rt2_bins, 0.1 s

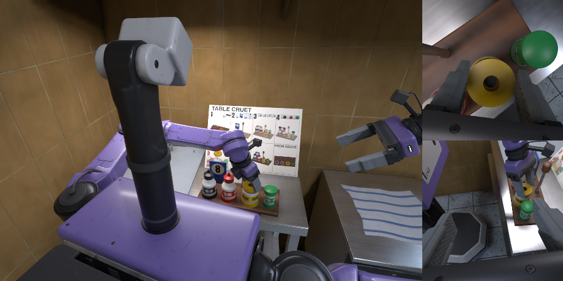R 378 -322 341, -7 84 -53, 98 15 11, 94. L 473 -76 102, 32 -24 -92, -61 -79 0, 55. Base. Camera -185 -207 648, 80 35 -48, 38 -92 -3

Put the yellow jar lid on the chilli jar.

0 128 128 128 128 128 128 0 128 128 127 128 128 128 132 128 128 128
